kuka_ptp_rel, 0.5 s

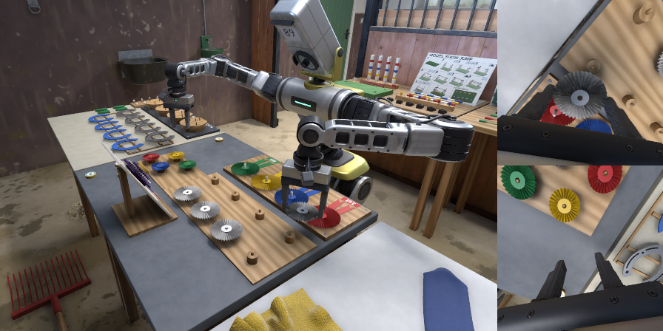R joints 131 72 -123 103 -77 93 -12, 401 -381 120, 0 0 -100, 64 -77 0, 48. L joints 109 66 -103 115 -82 90 -102, 390 285 83, 1 0 -100, 49 -87 1, 83. Torso joints 312. Base. Camera 893 721 537, -54 -71 -45, -80 60 0

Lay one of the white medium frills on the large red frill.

R: PTP_REL {A1 -0.08, A2 -0.01, A3 -0.04, A4 0.00, A5 -0.04, A6 -0.10, A7 -0.01}
L: PTP_REL {A1 2.00, A2 10.25, A3 -2.29, A4 16.82, A5 -1.69, A6 -0.07, A7 6.79}
L: GRIP(81.0)
